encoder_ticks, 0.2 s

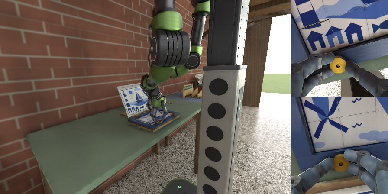R joints -25 0 74 -34 -95 -59, 401 -141 48, -1 0 -100, 6 100 0, 16, tips 0 -16 144, 12 15 145, -12 18 146. L joints -38 -24 96 42 -67 89, 209 39 48, 1 1 -100, -39 -92 -1, 15, tips 0 16 144, 12 -16 146, -12 -15 146. Torso joints 832. Base. Camera -235 656 358, 65 -73 -21, -75 -66 -3
1769,2050,2894,1657,965,1379,16,0,-16,144,12,15,145,-12,18,146,1620,1775,3136,2524,1291,3061,15,0,16,144,12,-16,146,-12,-15,146,832,0,0,2048

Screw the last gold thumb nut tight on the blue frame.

1816,2109,2826,1808,818,1672,1,0,5,134,12,2,140,-12,-2,138,1622,1840,3092,2472,1036,2791,0,0,-6,133,12,1,139,-12,3,138,832,0,0,2048
